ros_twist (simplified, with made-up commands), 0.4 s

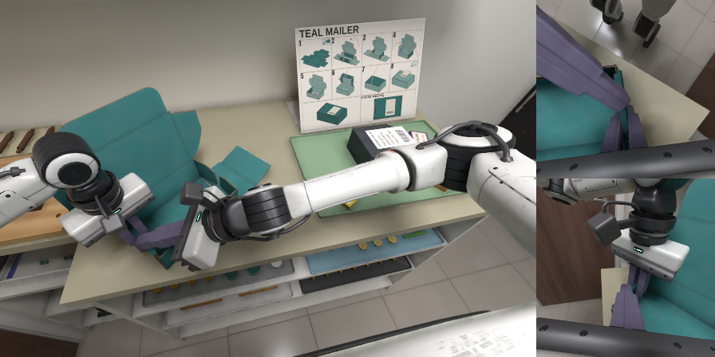R 382 168 931, 21 85 -48, 96 -27 -5, 0. L 421 204 857, 0 0 -100, -63 78 0, 9. Base. Head -12 50. Camera 144 -16 1345, 63 -13 -77, -21 -98 0

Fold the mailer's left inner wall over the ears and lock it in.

right_twist: {linear: {x: 0.005, y: -0.015, z: -0.054}, angular: {x: 0.00, y: 0.00, z: 0.00}}
right_gripper: {position: 0.000}
left_twist: {linear: {x: 0.000, y: 0.000, z: 0.000}, angular: {x: 0.00, y: 0.00, z: 0.00}}
left_gripper: {position: 0.009}
cmd_vel: {linear: {x: 0.000, y: 0.000}, angular: {z: 0.000}}
head: {pan: 0.00, tilt: 0.00}
